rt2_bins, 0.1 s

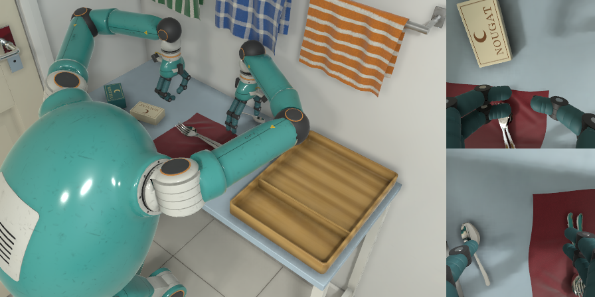R 543 -18 56, -9 -1 -100, -99 -7 9, 112, tips 0 -65 145, 12 64 147, -12 64 147. L 436 193 92, 0 0 -100, 100 7 0, 21, tips 0 20 130, 12 -18 130, -12 -18 130. Base. Camera -295 -759 966, 52 52 -68, 71 -70 1

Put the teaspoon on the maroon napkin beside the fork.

0 131 129 126 128 129 128 28 128 128 128 128 128 128 128 128 128 128 128 128 128 128 128 212 128 128 128 128 128 128 128 128 128 128 128 128
